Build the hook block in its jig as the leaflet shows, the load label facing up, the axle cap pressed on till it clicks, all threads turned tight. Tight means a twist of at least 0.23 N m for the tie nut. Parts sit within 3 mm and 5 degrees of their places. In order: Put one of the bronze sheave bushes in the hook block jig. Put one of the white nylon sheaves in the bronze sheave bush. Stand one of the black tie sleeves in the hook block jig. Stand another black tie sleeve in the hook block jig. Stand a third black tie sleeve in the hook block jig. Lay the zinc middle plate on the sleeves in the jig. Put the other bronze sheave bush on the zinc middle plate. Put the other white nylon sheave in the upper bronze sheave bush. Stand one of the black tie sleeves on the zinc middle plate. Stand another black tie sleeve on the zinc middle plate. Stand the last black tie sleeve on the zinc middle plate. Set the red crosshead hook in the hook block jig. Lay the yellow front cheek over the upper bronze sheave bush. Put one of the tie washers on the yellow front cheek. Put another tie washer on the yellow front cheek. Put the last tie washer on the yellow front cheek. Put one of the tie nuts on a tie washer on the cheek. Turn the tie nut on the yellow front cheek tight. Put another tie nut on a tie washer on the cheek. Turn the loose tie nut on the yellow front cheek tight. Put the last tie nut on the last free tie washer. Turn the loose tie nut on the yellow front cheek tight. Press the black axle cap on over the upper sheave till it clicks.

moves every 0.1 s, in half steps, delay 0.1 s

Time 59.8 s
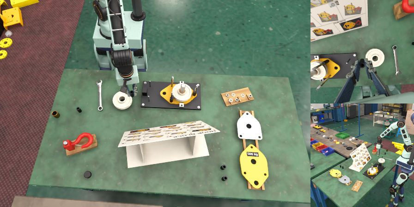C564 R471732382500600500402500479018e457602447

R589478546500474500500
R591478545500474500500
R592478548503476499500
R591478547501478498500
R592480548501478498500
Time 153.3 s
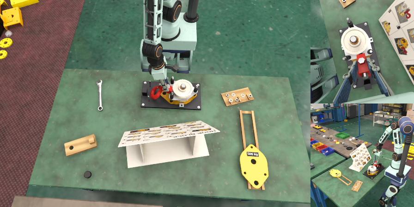C564 R510741394523597497494498400033e501600445

hold
hold
R499502502501500498500
R497504501500500487500
R493506501499498475500
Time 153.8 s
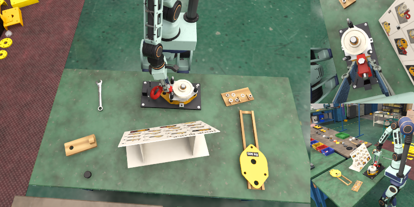C564 R510741394523597497494498400039e500600445

R491508500500498469500
R494508499498500468500
R494508499498500468500
R493506501498498468500
R493506501498498468500e435538479
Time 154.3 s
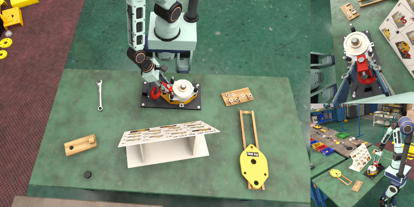C564 R508743394549587496494498400039e484606440

R492506498500500469500
R494506499500500469500
R493506501499498470500
R496504500500498482500
R498502499500500496500
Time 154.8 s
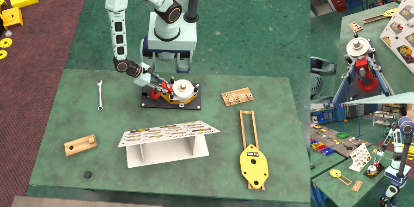C564 R506745394572569496496499400040e466618435

hold
hold
hold
R500500500500500500482
hold
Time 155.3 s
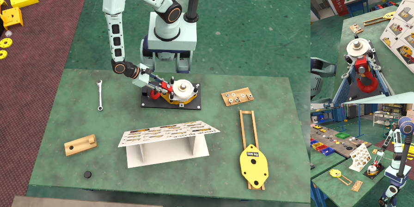C564 R505745394574567496496499400039e465619434

hold
R500500500
hold
hold
hold
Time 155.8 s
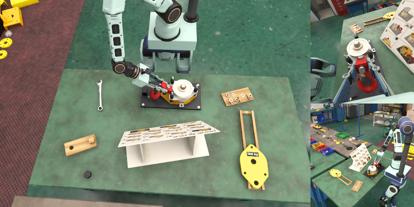C564 R505745394574567496495499400034e465619434

hold
R495490502
R489480504500500500500
R491468505
R495464506501500503500
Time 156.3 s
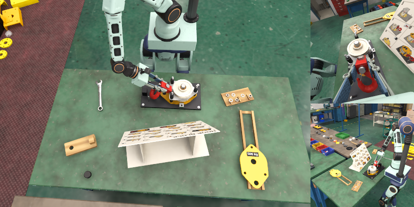C564 R504743394574567496495499400033e466617436

R497458505500500509500
R502460505500500518500
R504466504502500528500
R506474505502500532500
R503484504500500536500
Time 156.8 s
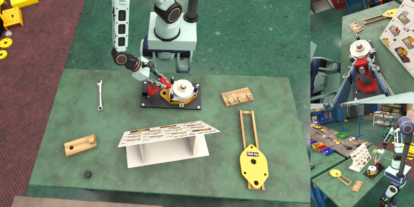C564 R504735396565576496495500400033e478608442

R503496504500500536500
R504504502503500535500
R503506499503500535500
R503506499500500536500
R504508500500500536500
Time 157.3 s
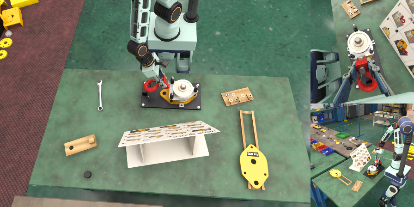C564 R506736396534594499494501400033e498599448

R504508500502500537500
R504508496500500536500
R505514498498500530500
R505518498499500524500
R503510499
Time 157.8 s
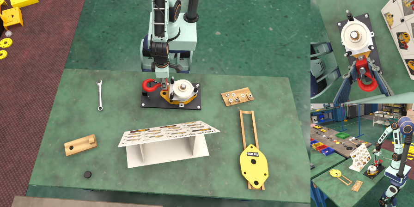C564 R508741396504600501493501400033e506599445

hold
hold
R499492502499500506500
R500492500
hold
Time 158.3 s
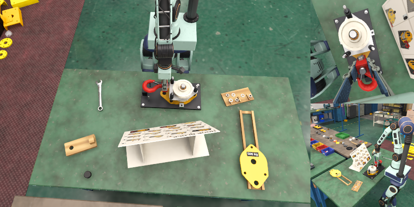C564 R508743396501600500493501400033e507599444

R497492501500500504500
hold
R499498502499500511500
R500510504499502520500
R502518505499502520500
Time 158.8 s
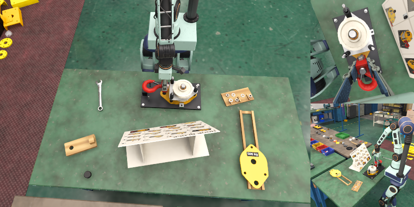C564 R508743396499600500493500400033e507600444

R503518504
R500514500
R499512502
R500510500
R499510502
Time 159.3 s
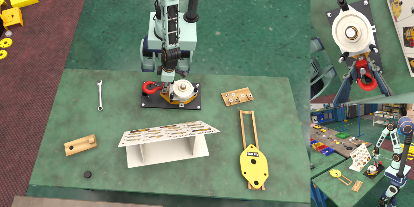C564 R508750396492600500492499400033e509602437

R500510500
R499512502
R499508502
hold
hold
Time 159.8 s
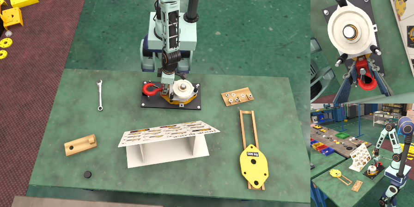C564 R508754396491600500492499400033e510604432

R499508502500500500510
hold
hold
hold
R500494500
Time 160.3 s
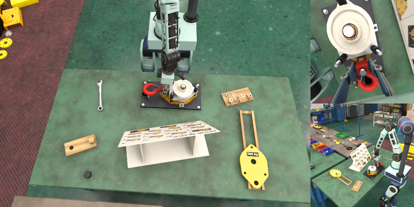C564 R508755396492600500492499400044e510605431

R498470499
R501440498
R502416496500508500500
R509408491501520498500
R532430467500540491500
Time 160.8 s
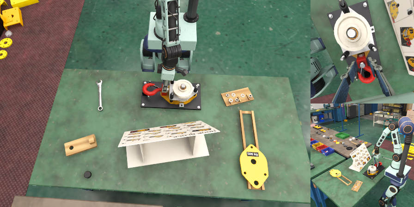C564 R508741396492600500488499401043e510598448

R556464445499560488540
R564492433497572487540
R563508435494574486540
R560518441491574487540e517514457
R559522440488576488540
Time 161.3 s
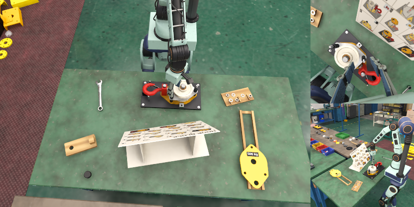C564 R521734382501600499439500420066e512600443

R558528442487576491540
R554536444486574493540
R550554449486572493530
R538570459487568496500
R521568475487552498500
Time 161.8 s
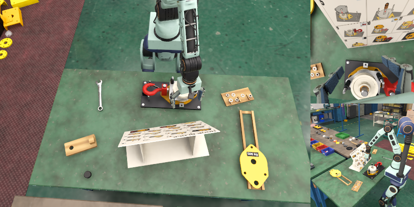C564 R536744367503599486402500479136e522605430

R506552492491530500500
R499528502496514500500
R497508501
R497500501498500499500
R499500502
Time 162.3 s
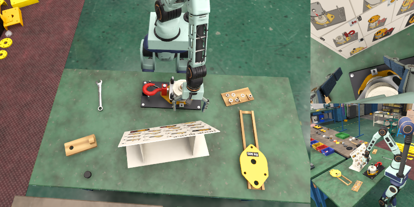C564 R539755363499598479400500507138e532611423

hold
hold
hold
B500501500
B500504500
B500509500
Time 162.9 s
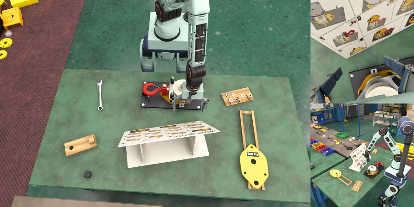C564 R539755364499598479400500507138e532611423

B500514500
B500519499
B500523499
B500526499
B500530499
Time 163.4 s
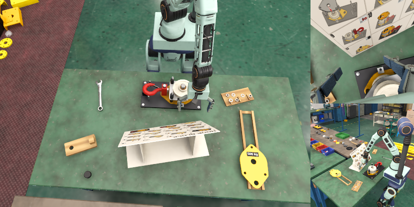C564 R549755363499598479400501507138e543611422

B500533499
B500535499
B500536499
B500536499
B500537499
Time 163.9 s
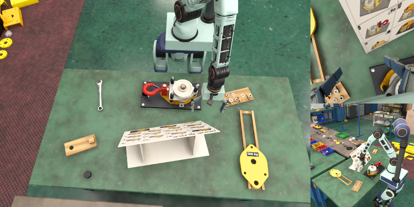C564 R567755361499598479400500507138e562611421

B500536499
B500535499
B500534499
B500531499
B500528499
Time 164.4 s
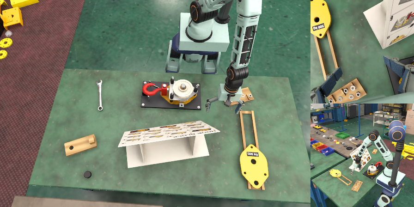C564 R584755360499598479400500508138e578611420

B500525499
B500522499
B500517500
B500513500
B500508500
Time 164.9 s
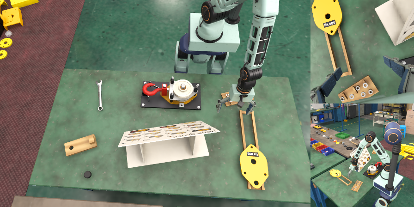C564 R597755359499598479400500508138e590611419

hold
hold
hold
R509498471
R518494440
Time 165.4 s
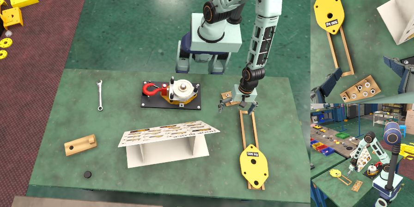C564 R599755358499598479400500508138e593612418

R523492415
R526490404
R529490397
R528490394
R528490394
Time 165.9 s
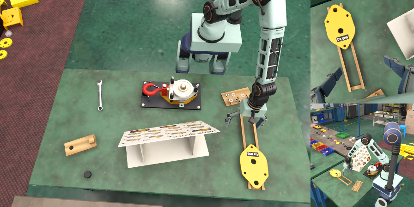C564 R605753334499598480400500508138e595622406

R528490394
R529494397
R530498395498498499500
R529512398
R524528407
